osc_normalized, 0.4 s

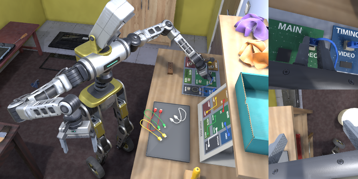R 397 -433 340, 27 -16 -95, -73 -68 -9, 110. L 437 620 56, 55 34 -76, 53 -85 0, 16. Base. Camera 897 -639 1167, -49 51 -70, 72 69 0

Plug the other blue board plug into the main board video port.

[0.000, 0.000, 0.000, 0.000, 0.000, 0.000, -1.00, -0.015, -0.001, -0.001, 0.000, 0.000, 0.000, 1.00, 0.000, 0.000, 0.000]
